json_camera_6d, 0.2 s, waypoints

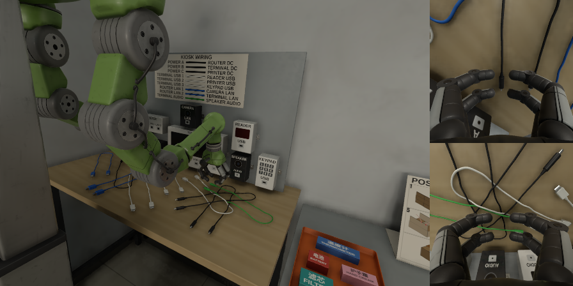R -3 160 894, 1 92 40, -87 -19 46, 26, tips 18 -21 131, 18 21 131, -18 21 131, -18 -21 131. L -471 82 1232, -7 94 33, -95 3 -30, 21, tips 18 19 131, 18 -18 131, -18 -18 131, -18 18 131. Base. Camera 1336, 6 -96 -28
{"right": {"position": [-0.003, 0.160, 0.894], "rotation": [-0.492, 0.349, -0.798, -0.871, -0.187, 0.455], "gripper": 0.026, "thumb": [0.018, -0.021, 0.131], "index": [0.018, 0.021, 0.131], "middle": [-0.018, 0.021, 0.131], "ring": [-0.018, -0.021, 0.131]}, "left": {"position": [-0.471, 0.082, 1.232], "rotation": [0.289, 0.337, -0.896, -0.955, 0.030, -0.297], "gripper": 0.021, "thumb": [0.018, 0.019, 0.131], "index": [0.018, -0.018, 0.131], "middle": [-0.018, -0.018, 0.131], "ring": [-0.018, 0.018, 0.131]}, "base": [0.000, 0.000, 0.000]}

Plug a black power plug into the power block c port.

{"right": {"position": [-0.004, 0.160, 0.895], "rotation": [-0.492, 0.349, -0.798, -0.871, -0.187, 0.455], "gripper": 0.026, "thumb": [0.018, -0.021, 0.131], "index": [0.018, 0.021, 0.131], "middle": [-0.018, 0.021, 0.131], "ring": [-0.018, -0.021, 0.131]}, "left": {"position": [-0.470, 0.088, 1.233], "rotation": [0.288, 0.337, -0.896, -0.955, 0.030, -0.296], "gripper": 0.021, "thumb": [0.018, 0.019, 0.131], "index": [0.018, -0.018, 0.131], "middle": [-0.018, -0.018, 0.131], "ring": [-0.018, 0.018, 0.131]}, "base": [0.000, 0.000, 0.000]}
